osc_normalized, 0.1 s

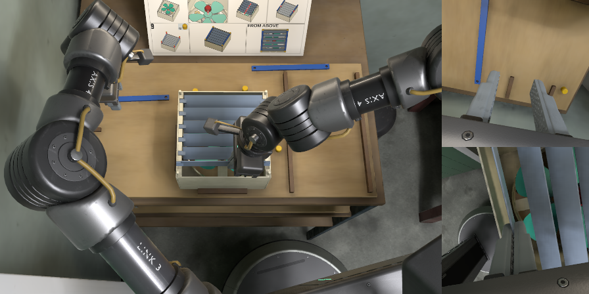R 407 158 158, 1 26 -96, 97 -25 -6, 1. L 605 369 196, 0 0 -100, -97 24 0, 37. Base. Camera 168 260 1045, 30 -9 -95, -25 -97 1

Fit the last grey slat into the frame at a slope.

[0.001, 0.000, -0.031, 0.000, 0.000, 0.000, 1.00, 0.000, 0.000, 0.000, 0.000, 0.000, 0.000, 0.34, 0.000, 0.000, 0.000]
